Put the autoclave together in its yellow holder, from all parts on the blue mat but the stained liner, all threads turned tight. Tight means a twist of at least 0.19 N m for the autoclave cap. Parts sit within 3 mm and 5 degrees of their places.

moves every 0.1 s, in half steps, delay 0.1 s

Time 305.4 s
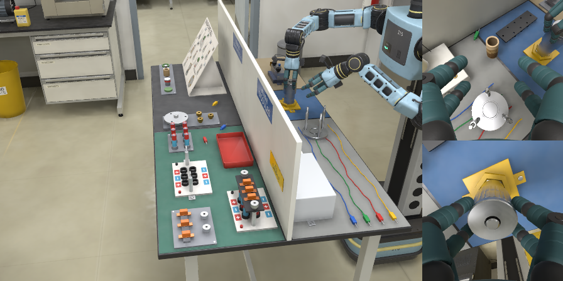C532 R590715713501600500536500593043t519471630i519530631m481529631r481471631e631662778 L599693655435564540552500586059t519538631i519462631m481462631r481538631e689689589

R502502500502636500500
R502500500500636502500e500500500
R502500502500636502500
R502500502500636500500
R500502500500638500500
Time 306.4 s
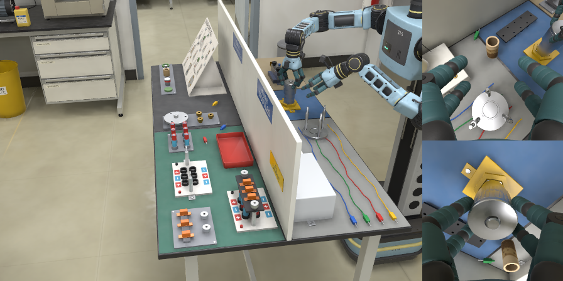C532 R590715713500600500565500424043t519471630i519530631m481529631r481471631e631664778 L599693655435564540552500586059t519538631i519462631m481462631r481538631e689689589

R502500500500636500500
R502500500500630500500
R502500500500596500500
R502500500500556500500
R502500500500524500500
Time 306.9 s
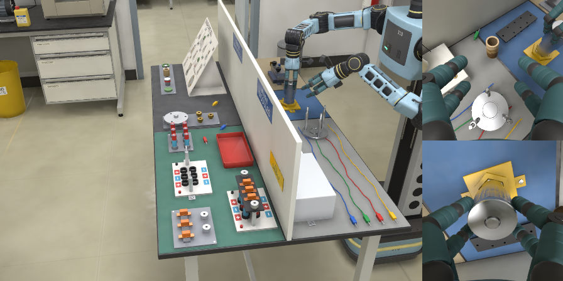C532 R590715713500600500477500403043t519471630i519530631m481529631r481471631e632666777 L599693655435564540552500586059t519538631i519462631m481462631r481538631e689689589

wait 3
Rt500506499i500489498m500489498r500512498
R502498500t500502500i500496500m500496500r500504500
Rt500499500i500501500m500501500r500499500
R502496500500494500500t500497500i500503500m500503500r500497500
R502498500500454500500t500497500i500503500m500503500r500497500
R502498502500410500500
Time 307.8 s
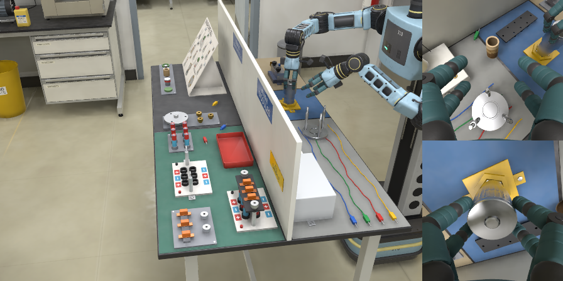C532 R590715713500600500475500403047t519469631i519531631m481531631r481469631e632666777 L599693655435564540552500586059t519538631i519462631m481462631r481538631e689689588

R502498502500380500500m500502500
R502498502500368500500i500501500
R502498500500366500500i500501500m500502500r500499500
R502498500500364500500t500499500
R502500500500364500500i500501500r500499500
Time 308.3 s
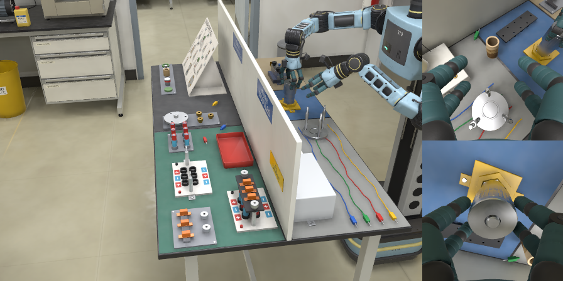C532 R590715713500600500562500422051t519467631i519533631m481533631r481467631e631664777 L599693655435564540552500586059t519538631i519462631m481462631r481538631e689689588

R502500502500364500500r500499500
R502498502500364500500
R502498502500364500500
R504498500500364500500
R504500500500372500500t500506500i500494500m500494500r500506500
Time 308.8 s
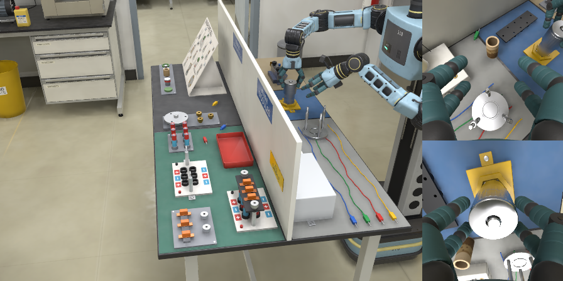C532 R590715713500600500600500504052t519466631i519534631m481534631r481466631e631663778 L599693655435564540552500586059t519538631i519462631m481462631r481538631e689689588

R502500500500410500500t500501500i500498500m500498500r500502500
R502502502500454500500t500505500i500492499m500492499r500508499
Rt500507499i500487498m500487498r500513498
R502502502500504500500t500510498i500483496m500483496r500516496
R502502502500546500500m500485497
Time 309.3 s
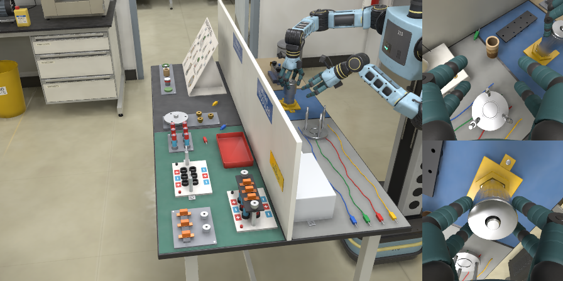C532 R590715713500600500580500560045t519470631i519530631m481530631r481470631e631663778 L599693655435564540552500586059t519538631i519462631m481462631r481538631e689689588

R500502500500590500500e500500498
R502500500500622500500
R502500502500630500500
R502500502500618502500
R502500502500598502500
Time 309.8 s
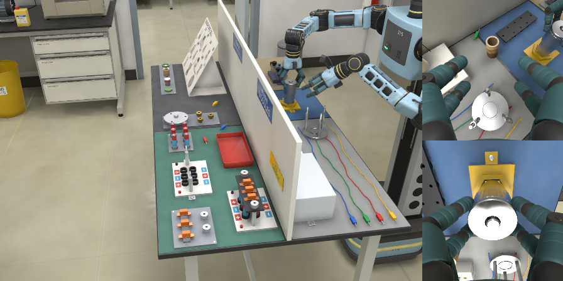C532 R590715713501600500600499501043t519471630i519529631m481529631r481471631e631663778 L599693655435564540552500586059t519538631i519462631m481462631r481538631e689689589

R502500502500586500500
R502500500500580500500
R502500500500580500500
R502500500500580500500
R502500500500580500500
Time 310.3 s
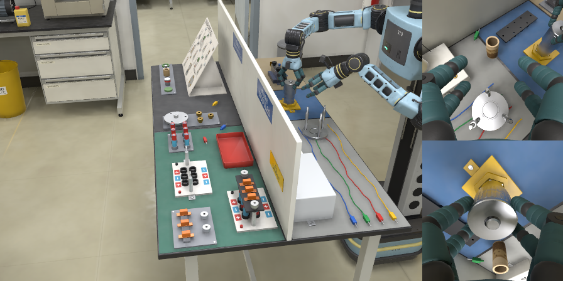C532 R590715713500600500578500438042t519471630i519529630m481529631r481471630e631664778 L599693655435564540552500586059t519538631i519462631m481462631r481538631e689689588

R502500500500580500500
R504498502500494500500
R506498502m500491498r500510498
hold
Rr500512498
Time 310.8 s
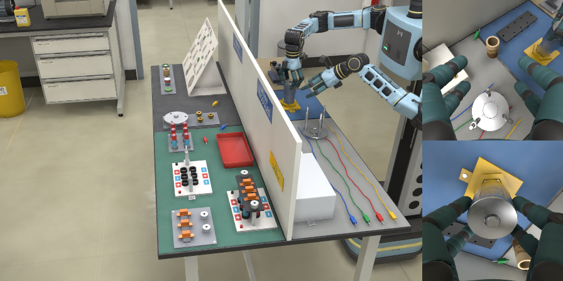C532 R589715713500600500562500422046t519469630i519530631m481527630r481472630e631664777 L599693655435564540552500586059t519538631i519462631m481462631r481538631e689689588

hold
R504498502500500500500
R504498502500516500500
R504498502500538500500
R504498502500548500500
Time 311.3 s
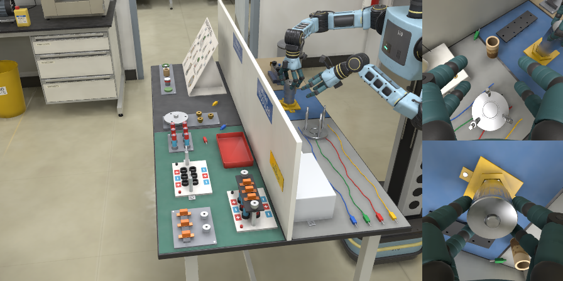C532 R589715713500600500558500419045t519469630i519530631m481527631r481472631e631664777 L599693655435564540552500586059t519538631i519462631m481462631r481538631e689689588

R504498502500548500500
R504498500500534500500t499510498m500489497
R504498500500520500500
Ri500486497m500486496r500514496
hold
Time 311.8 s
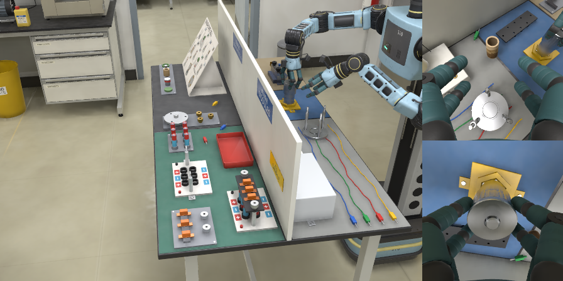C532 R590715713500600500536500407043t519470630i519529630m481529631r481471631e631665777 L599693655435564540552500586059t519538631i519462631m481462631r481538631e689689588

hold
R502498500t500506499i500492498m500492498r500508498
R502496500t500501500i500499500m500499500r500501500
Rt500498500i500502500m500502500r500498500
Rt500496500i500504500m500504500r500496500
Rt500492500i500508500m500509500r500491500
Rt500492500i500509500m500509500r500491500
Rt500495500i500506500m500507500
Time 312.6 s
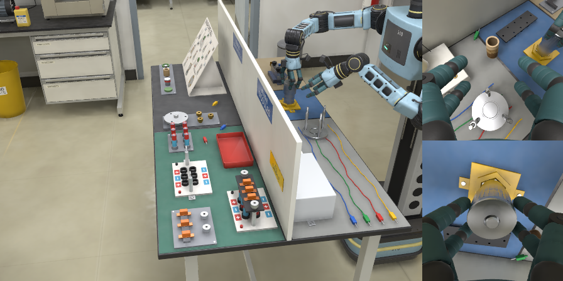C532 R590715713500600500535500406052t518465630i519533631m481533631r481467631e631665777 L599693655435564540552500586059t519538631i519462631m481462631r481538631e689689588

Rm500503500r500497500
R502494502
R502474502
R506452504500502502500
R519436519495502508500
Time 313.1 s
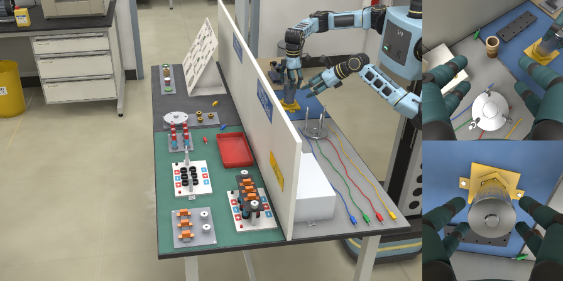C532 R590714713500600500534500406062t518460630i519539631m481539631r481461631e631664777 L599693655435564540552500586059t519538631i519462631m481462631r481538631e689689588

R533432540493502516500
R549438566490500525500
R560446581488500531500
R566454587486500533500
R564462581488500531500
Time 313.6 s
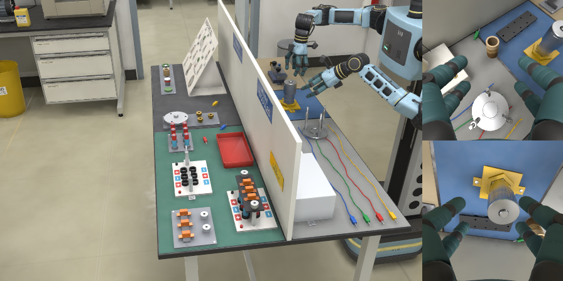C532 R598699724483598493533499406062t518460630i519539631m481539631r481461631e641660799 L599693655435564540552500585059t519538631i519462631m481462631r481538631e689689588

R554470564490500525500
R539478545493500518500
R522488526
hold
hold
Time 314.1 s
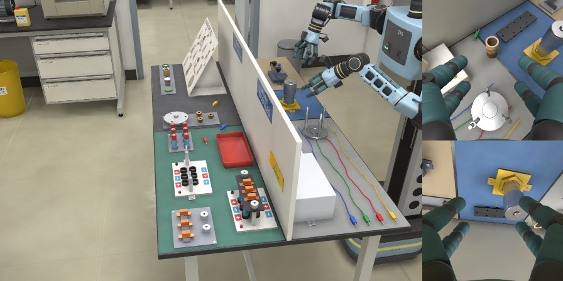C532 R606694735468594487533498406062t518460630i519539631m481539631r481461631e653658811 L599693655435564540552500586059t519538631i519462631m481462631r481538631e689689589

hold
hold
hold
hold
hold
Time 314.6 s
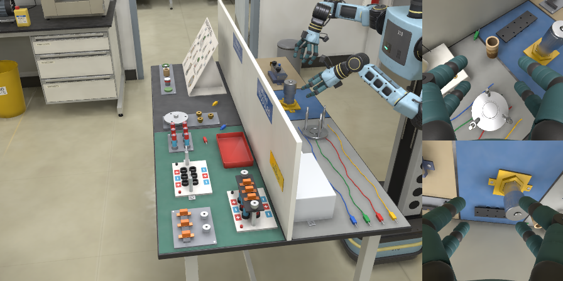C532 R606694736469594487533498406062t518460630i519539631m481539631r481461631e653658812 L599693655435564540552500586059t519538631i519462631m481462631r481538631e689689589

hold
hold
hold
hold
hold
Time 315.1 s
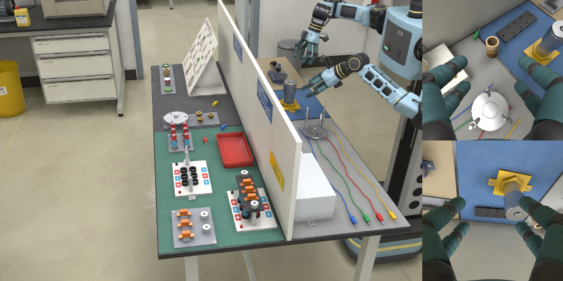C532 R606694736469594487533498406062t518460630i519539631m481539631r481461631e653658812 L599693655435564540552500586059t519538631i519462631m481462631r481538631e689689589

done
